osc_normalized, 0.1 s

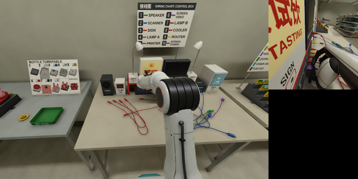R 739 -111 35, 49 -14 -86, -18 -98 5, 4, tips 22 48 154, 31 82 157, 9 64 89, -15 61 80, -31 59 72. Base. Head -3 37. Camera 28 152 622, 80 -4 -60, -5 -100 0

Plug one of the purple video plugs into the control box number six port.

[-0.024, 0.000, 0.002, -0.001, -0.001, -0.007, 1.00, 0.000, 0.000, 0.000, 0.000, 0.000, 0.000, 0.000, 0.000, 0.000, 0.000, 0.000, 0.000, 0.000, 0.000, 0.000, 0.000, 0.000, 0.000, 0.000, 0.000]
